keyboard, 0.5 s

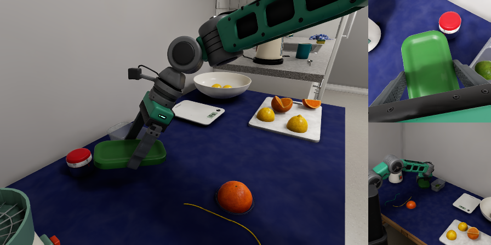R -136 296 410, -54 82 -18, -31 0 95, 97. Camera 388, -1 47 88, 100 2 0

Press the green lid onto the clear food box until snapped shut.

> a10 r15 w48 e20 j3 x10
